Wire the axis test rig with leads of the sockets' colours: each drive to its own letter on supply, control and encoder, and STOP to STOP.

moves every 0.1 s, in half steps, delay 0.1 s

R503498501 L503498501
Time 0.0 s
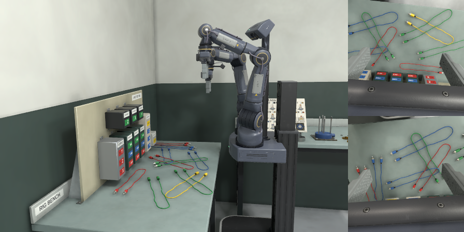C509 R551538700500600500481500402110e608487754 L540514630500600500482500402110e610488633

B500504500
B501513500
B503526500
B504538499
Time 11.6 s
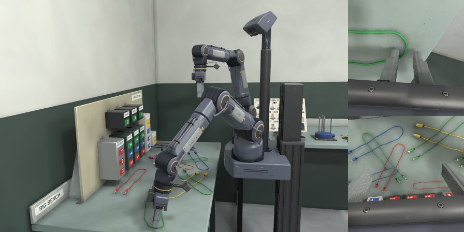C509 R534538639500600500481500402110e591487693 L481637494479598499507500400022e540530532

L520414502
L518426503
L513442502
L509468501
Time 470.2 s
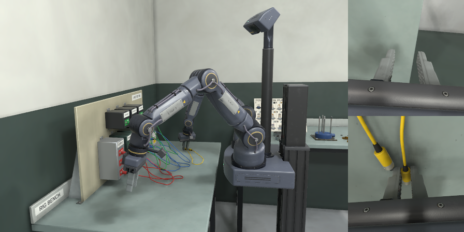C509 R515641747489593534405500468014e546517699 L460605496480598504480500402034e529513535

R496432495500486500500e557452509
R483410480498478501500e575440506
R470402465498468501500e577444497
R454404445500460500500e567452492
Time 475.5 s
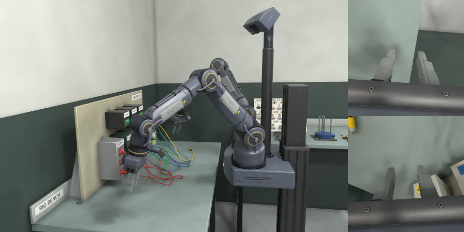C509 R503611729477593528422500438034e568499695 L460605496480598504480500402034e529512535

R601568529502534499500
R598564526502530499500
R580550521500524500500
R560536517500518500500
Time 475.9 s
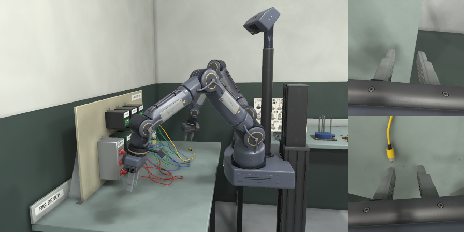C509 R522624734484593532411500455034e564500693 L460605496480598504480500402034e529512535

R535520510500510500500
hold
hold
hold
R496522508
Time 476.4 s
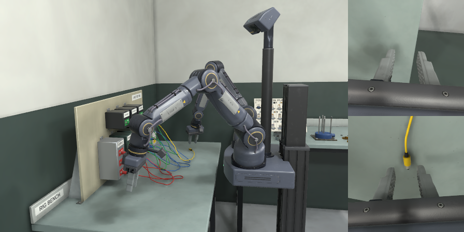C509 R528627736486593533408500460034e560502692 L460605496480598504480500402034e529512535

R493542517
R491550519
R493544517500498500500
R494538514
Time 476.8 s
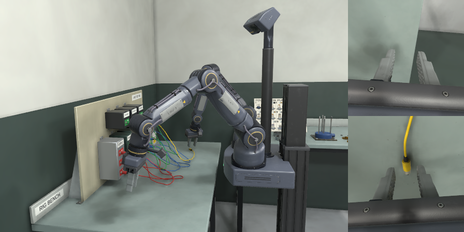C509 R526636739486593533408500460034e551510695 L459605496480598504480500402034e529512535

R496532514
R498518507
R501506502
hold
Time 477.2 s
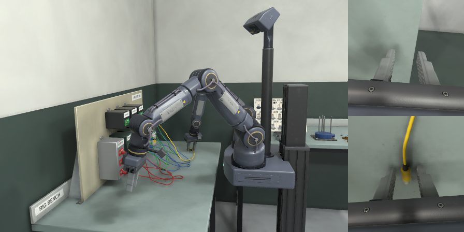C509 R525641741486593533408500460034e547514696 L460605496480598504480500402034e529512535

R502500499500500500467
hold
hold
hold
hold
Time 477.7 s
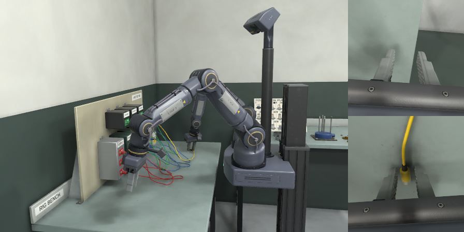C509 R524641741485593533409500460015e547514696 L460605496480598504480500402034e529512535

hold
hold
hold
R499464503500494500500
R492426500500486500500
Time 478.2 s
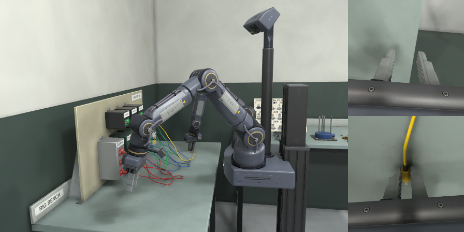C509 R525641741486593533409500459014e550512697 L460605496480598504480500402034e529512535

R468402497500470500500e618440541
R441398498500456500500e617460552
R411412503500440500500e581488552
R391442499500430500500
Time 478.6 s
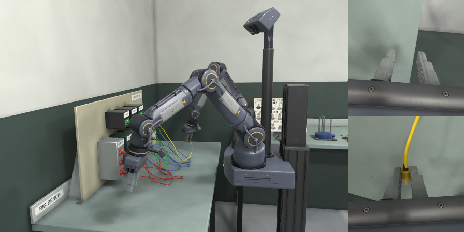C509 R518623741479593530419501442014e568503703 L460605496480598504480500402034e529513535

R381490495498426501500
R381524495498428501500
R395540499501444502500
R411536503501462502500
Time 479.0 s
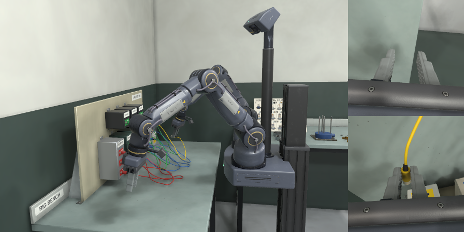C509 R493619741468594514459500409014e569512716 L460605496480598504480500402034e529513535

R424530505501474502500
R435524506501482502500
R463514503
hold
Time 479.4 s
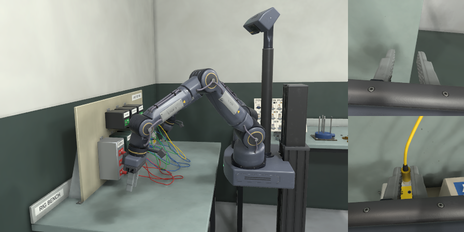C509 R475626742465594507480500402014e558527723 L460605496480598504480500402034e529512535

hold
hold
hold
R487498504500498500500
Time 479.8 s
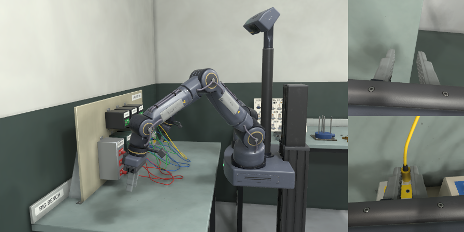C509 R474626742465593507480500402014e558527723 L460605496480598504480500402034e529512535

R473496508
R471498507
R476498505
R482498502
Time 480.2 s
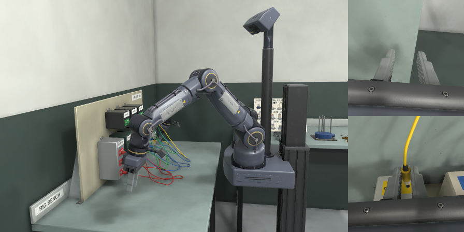C509 R470626743465593507481500402014e555530723 L460605496480598504480500402034e529512535

R482498503
R478498505
R475498506
hold
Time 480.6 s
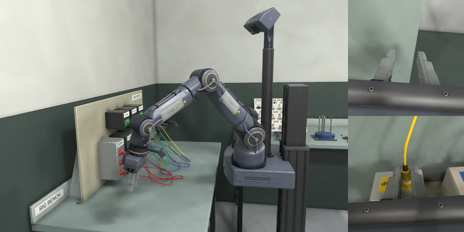C509 R466626744466594507482500402014e553533722 L460605496480598504480500402034e529512535

hold
R492498502
R501498502
R503498501
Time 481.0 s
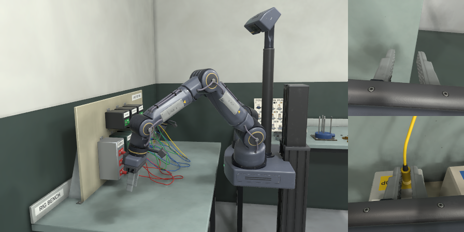C509 R466626744467594507481500402014e552533722 L460605496480598504480500402034e529513535

hold
hold
R500498500498500501521
hold
